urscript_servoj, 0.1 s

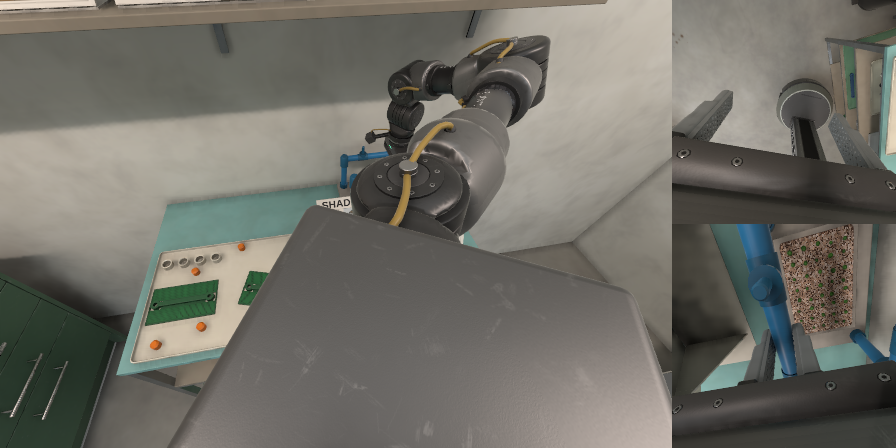R joints 81 111 -104 85 -67 6 33, 134 -760 192, 0 0 -100, 51 -86 0, 21. L joints 125 38 -126 101 -72 24 148, 529 331 391, 0 0 -100, 0 -100 0, 110. Torso joints 928. Base. Head -70 51. Camera 77 -72 759, 22 -59 -78, -94 -34 0
servoj([1.4056, 1.9394, -1.8199, 1.4755, -1.1741, 0.0970, 0.5840]) # right
rq_move(207) # right
servoj([2.1880, 0.6617, -2.1975, 1.7627, -1.2651, 0.4256, 2.5857]) # left
rq_move(0) # left
set_torso([0.928])
set_base([0.000, 0.000, 0.0000])
set_head([-1.2212, 0.8882])

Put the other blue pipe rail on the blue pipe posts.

servoj([1.4124, 1.9280, -1.8581, 1.4690, -1.1426, 0.0987, 0.5948]) # right
rq_move(255) # right
servoj([2.1874, 0.6604, -2.1975, 1.7614, -1.2651, 0.4259, 2.5857]) # left
set_base([0.000, 0.000, 0.0001])
set_head([-1.2199, 0.8881])
